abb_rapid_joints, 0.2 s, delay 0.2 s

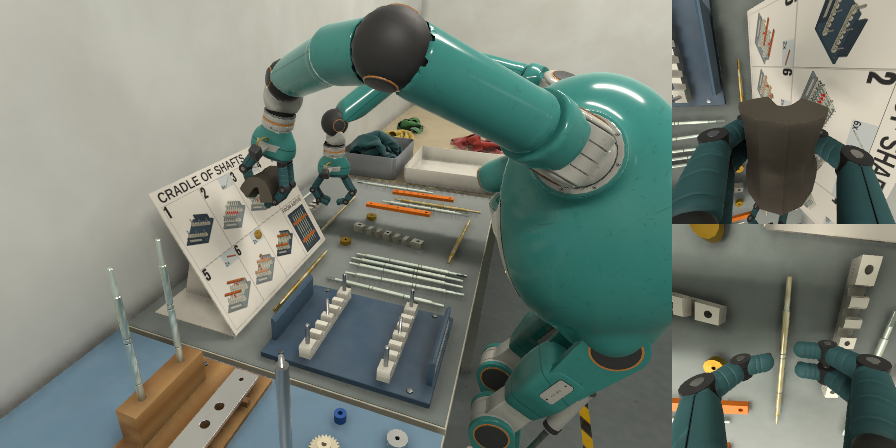R joints 122 36 -125 72 126 -55 35, 585 -113 53, 2 -1 -100, 99 14 2, 19, tips 0 -19 129, 12 17 131, -12 18 130. L joints 133 71 -114 96 -76 63 46, 581 256 218, 27 0 -96, 96 0 27, 25, tips 0 23 146, 12 -20 147, -12 -20 147. Torso joints 437. Base. Camera 128 962 554, 35 -83 -43, -92 -39 1
T_ROB_R: MoveAbsJ [121.9,36.3,-124.7,71.6,125.5,-54.7,35.3], vmax, fine, tool0;
T_ROB_R: g_MoveTo 19.1;
T_ROB_R: Set_thumb [0.0,-18.5,129.0];
T_ROB_R: Set_index [11.5,17.4,130.7];
T_ROB_R: Set_middle [-11.5,18.0,130.4];
T_ROB_L: MoveAbsJ [133.0,71.2,-114.2,95.9,-75.6,62.8,45.9], vmax, fine, tool0;
T_ROB_L: g_MoveTo 25.1;
T_ROB_L: Set_thumb [0.0,22.5,145.7];
T_ROB_L: Set_index [11.5,-19.8,146.5];
T_ROB_L: Set_middle [-11.5,-19.7,146.6];
Set_torso [436.6];
Set_base [0.0,0.0,0.0];

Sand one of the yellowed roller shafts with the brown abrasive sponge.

T_ROB_R: MoveAbsJ [121.6,36.1,-123.7,71.8,124.3,-55.1,43.1], vmax, fine, tool0;
T_ROB_R: g_MoveTo 18.9;
T_ROB_R: Set_thumb [0.0,-18.4,129.1];
T_ROB_R: Set_index [11.5,17.6,130.2];
T_ROB_R: Set_middle [-11.5,17.4,129.8];
T_ROB_L: MoveAbsJ [132.9,71.1,-114.2,95.9,-75.6,62.7,45.9], vmax, fine, tool0;
T_ROB_L: g_MoveTo 21.3;
T_ROB_L: Set_thumb [0.0,19.5,145.7];
T_ROB_L: Set_index [11.5,-18.3,146.3];
T_ROB_L: Set_middle [-11.5,-17.8,146.1];
Set_base [0.0,0.1,0.0];
